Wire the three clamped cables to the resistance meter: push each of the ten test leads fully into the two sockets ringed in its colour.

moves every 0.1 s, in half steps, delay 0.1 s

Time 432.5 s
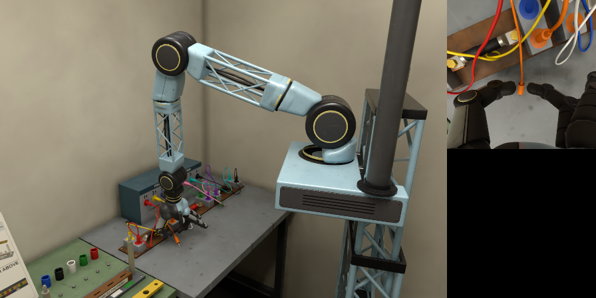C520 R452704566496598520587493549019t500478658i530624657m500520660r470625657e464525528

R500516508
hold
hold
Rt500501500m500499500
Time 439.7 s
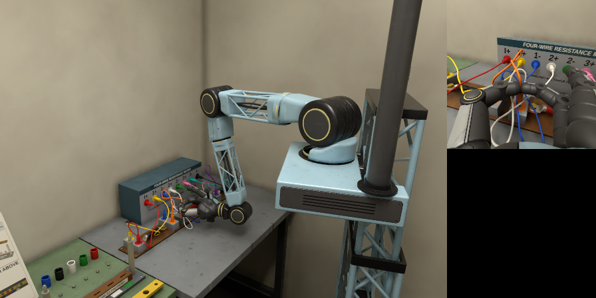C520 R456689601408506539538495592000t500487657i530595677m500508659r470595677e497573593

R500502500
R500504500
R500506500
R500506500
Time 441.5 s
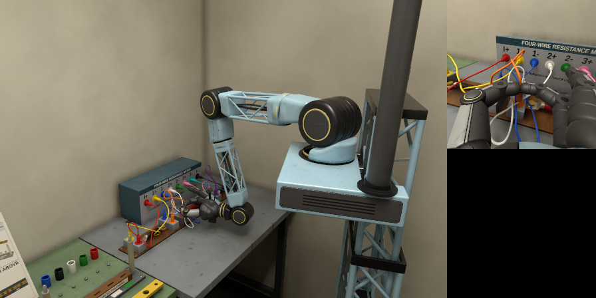C520 R458690602408506538538495592000t500487657i530595677m500508659r470595677e497574593

R486472502494510484500
R487474504491512478500
R497480508490514480500
R508490515494510487500
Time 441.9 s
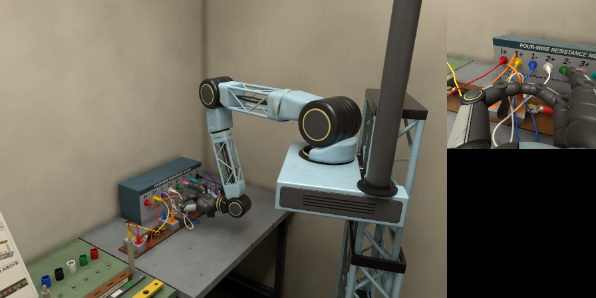C520 R456685602411514542542495591000t500487657i530595677m500508659r470595677e496562592

R512500516
R511504512
hold
hold
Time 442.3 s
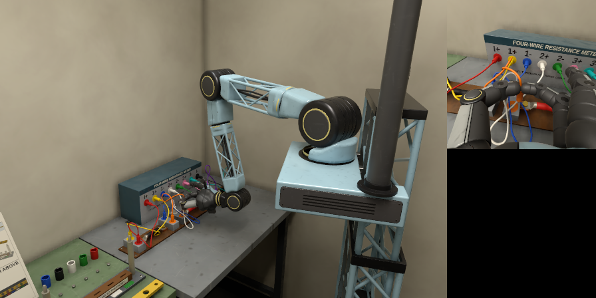C520 R458684606415523547547495588000t500487657i530595677m500508659r470595677e497557592

hold
hold
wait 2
R501512499499500499500
R503522500
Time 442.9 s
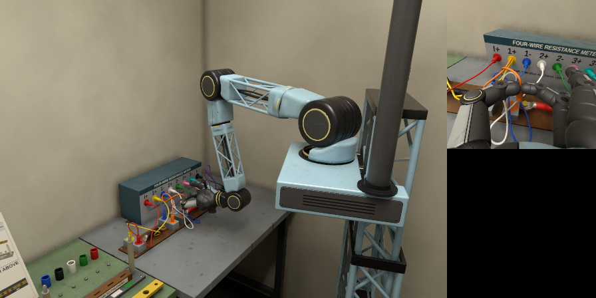C520 R458684606415523547547495588000t500487657i530595677m500508659r470595677e497557592

R503524500
R501520501
R500512500
R497506497
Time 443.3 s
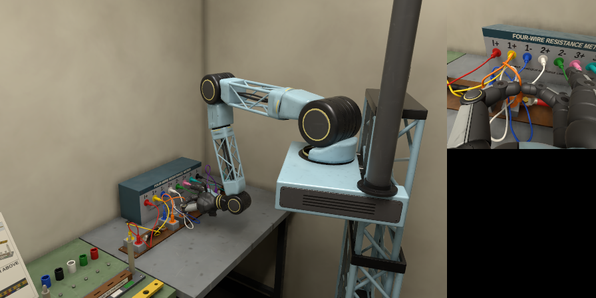C520 R458689606415523547547495588000t500487657i530595677m500508659r470595677e497561593

R493502493500500497500
R488500489
R484498485
R485500484
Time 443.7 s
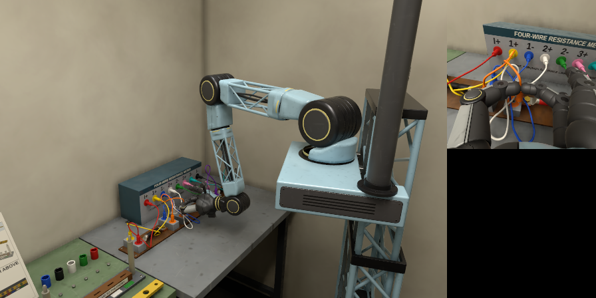C520 R457689604415524547547494588000t500487657i530595677m500508659r470595677e496561592

R488500484
R489500485
R489500485
R492500485
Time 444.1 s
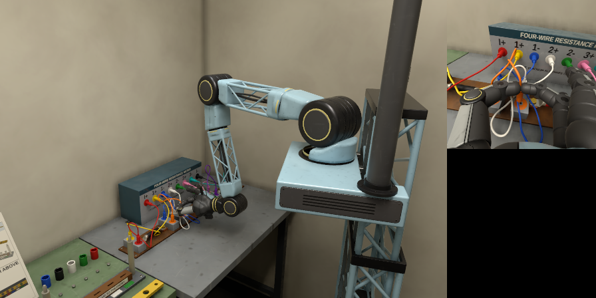C520 R454689601415524547547495588000t500487657i530595677m500508659r470595677e495561591

hold
hold
R504500507
R506500513
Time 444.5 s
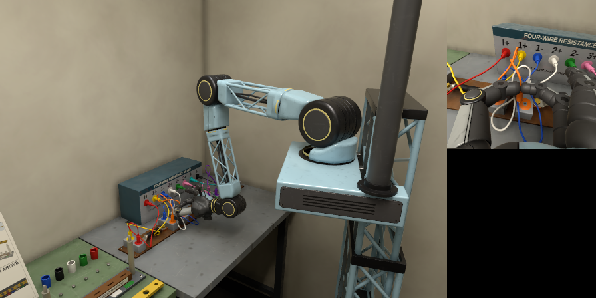C520 R453689599415524547547494588000t500487657i530595677m500508659r470595677e494561590

R508500515
R508500512
R505500506
R503500503
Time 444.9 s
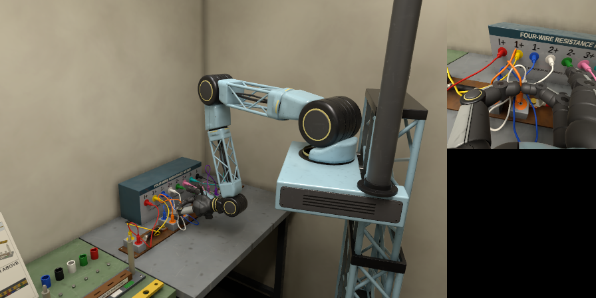C520 R454690602415524547547495588000t500487657i530595677m500508659r470595677e495561591

hold
R501502501
R500506500
R500506500
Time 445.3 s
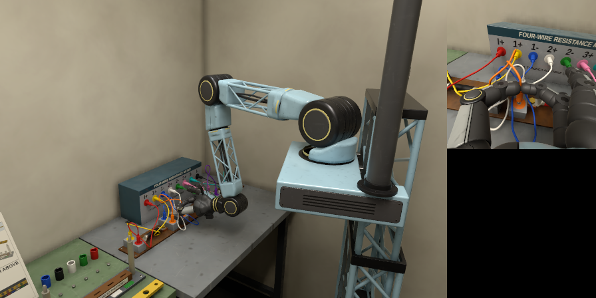C520 R455690602415524547547495588000t500487657i530595677m500508659r470595677e495561591

R500506500
R501504501
R503504503
R503504503
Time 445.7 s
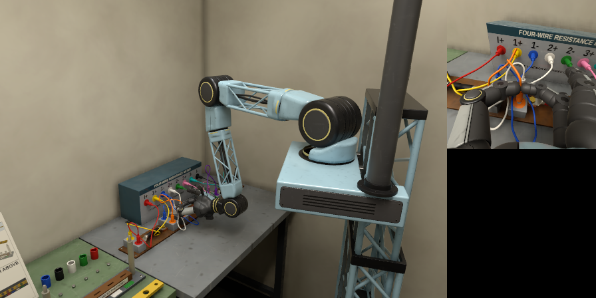C520 R455691603415524547547495588000t500487657i530595677m500508659r470595677e495563592

R503504500
hold
hold
hold
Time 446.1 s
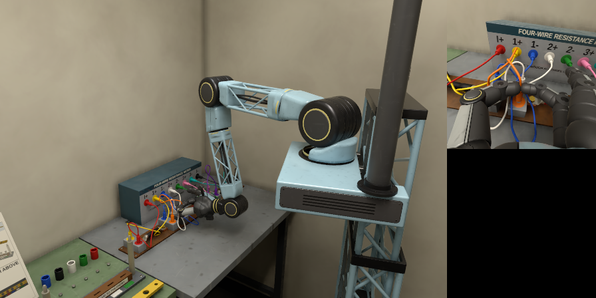C520 R455691603415524547547495588000t500487657i530595677m500508659r470595677e496563592

hold
R501506501
R504512502
R504516502
R503518500500500500500
R503520500
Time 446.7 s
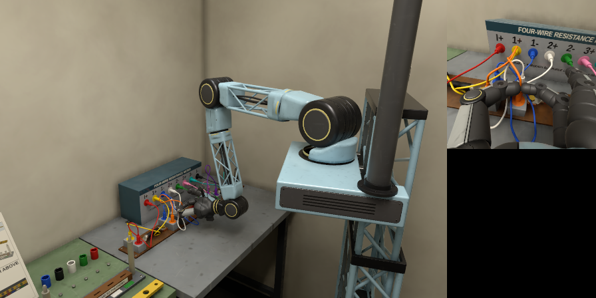C520 R455692603415524547547495588000t500487657i530595677m500508659r470595677e496565592

R503522500
hold
hold
hold
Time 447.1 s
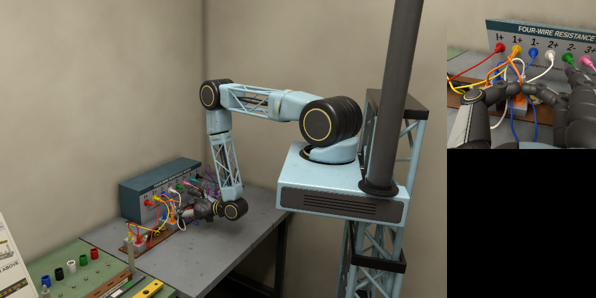C520 R455693603415523547547495588000t500487657i530595677m500508659r470595677e496566592

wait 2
R504510502
R504502502m500469477
R503500500t500514490i500508496m500478484r500507496
R503500500t500501497i500520488m500497495r500520488
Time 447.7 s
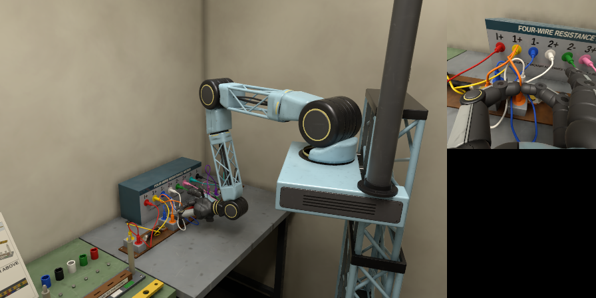C520 R455693603415524547547495588000t500487657i530595677m500508659r470595677e496565592

Rt500492500i500520488m500511500r500520488
Rt500491501i500516489m500513501r500516490
Rt500491501i500514489m500514502r500514490
Rt500495501m500506502r500510492
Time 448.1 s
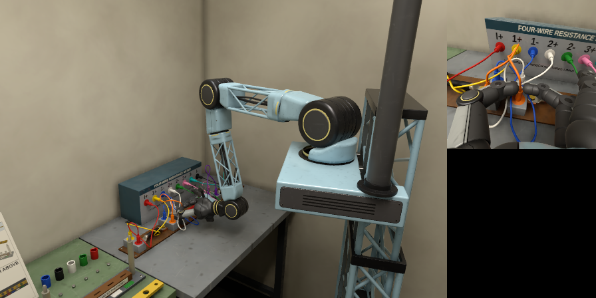C520 R455693603415524547547495588010t500482657i530614665m500515659r470615665e496565592

Rt500498500
Rm500499500
hold
Rt500501500
Rm500499500
hold
R506498497
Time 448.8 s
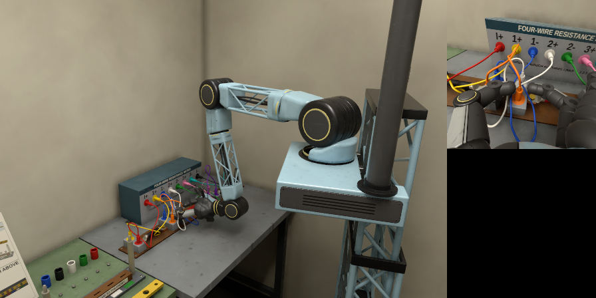C520 R455693603415524547547495588020t500478658i530624657m500521660r470624657e496565592

R528494486
R554484473
R571452468
R572416472t500498500m500502500e515444508
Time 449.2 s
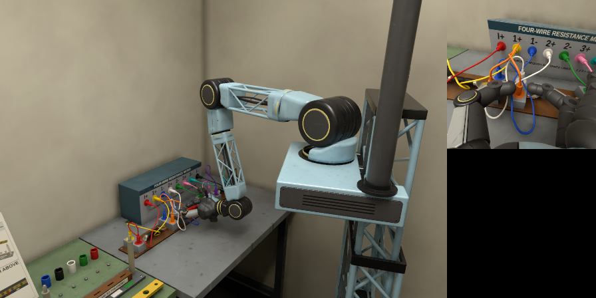C520 R461692600415524547547495588019t500478657i530624657m500520660r470624657e497565593

R565390482t500494500m500505500e517414504
R556380487t500491500m500509500e518396500
R544384492t500489501m500511500
R534398496t500488503m500512502
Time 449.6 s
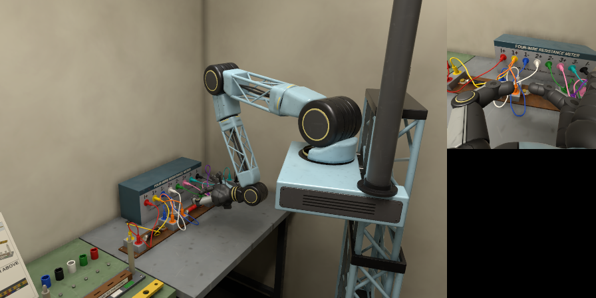C520 R475671595415525547547494588027t500474658i530624657m500524660r470624657e501548594

R520418498t500488508m500512507
R507438499t500489511m500512512
R500466500t500489514m500507513
R499488501t500489511m500510511
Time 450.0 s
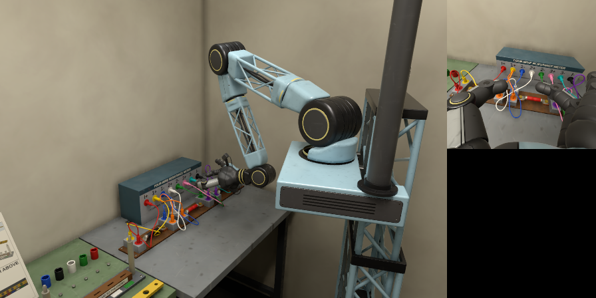C520 R480655594415525547547495588052t500462662i530624657m500537665r470624657e505531592

Rt500492507m500508506
Rt500495503
hold
hold
